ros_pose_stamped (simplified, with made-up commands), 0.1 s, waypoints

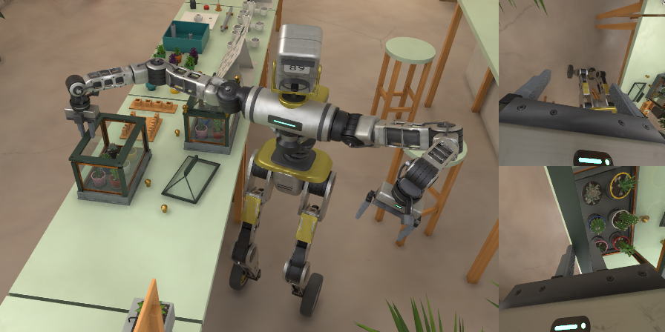R 241 -718 201, 0 1 -100, -25 97 1, 27. L 419 375 382, 0 -26 -97, 0 -97 26, 110. Base. Camera 1348 355 1315, -70 -27 -66, -39 92 4
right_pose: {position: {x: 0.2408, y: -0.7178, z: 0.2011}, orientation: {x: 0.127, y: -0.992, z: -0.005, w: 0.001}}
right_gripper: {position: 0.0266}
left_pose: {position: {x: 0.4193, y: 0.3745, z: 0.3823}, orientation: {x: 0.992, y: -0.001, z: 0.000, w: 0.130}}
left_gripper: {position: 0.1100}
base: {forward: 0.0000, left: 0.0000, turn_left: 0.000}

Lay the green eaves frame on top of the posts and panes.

right_pose: {position: {x: 0.2406, y: -0.7165, z: 0.1971}, orientation: {x: 0.127, y: -0.992, z: -0.011, w: 0.001}}
right_gripper: {position: 0.0166}
left_pose: {position: {x: 0.4184, y: 0.3758, z: 0.3824}, orientation: {x: 0.992, y: 0.000, z: 0.000, w: 0.127}}
